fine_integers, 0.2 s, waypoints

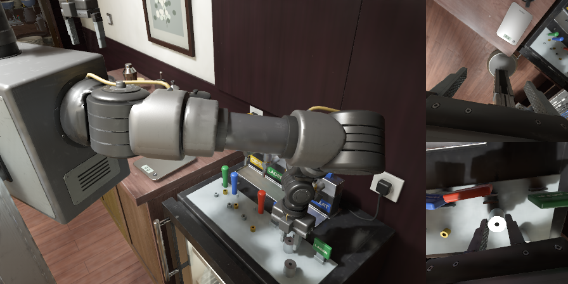R 384 -484 45, 0 0 -100, -26 -97 0, 32. L 384 186 560, 0 0 -100, 0 -100 0, 110. Base. Camera -229 -616 766, 72 45 -53, 50 -86 -4
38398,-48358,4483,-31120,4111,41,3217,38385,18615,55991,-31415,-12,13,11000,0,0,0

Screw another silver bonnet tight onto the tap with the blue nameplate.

38410,-48371,5063,-31131,4111,38,2727,38392,18632,55987,-31417,-12,11,11000,-1,0,-1
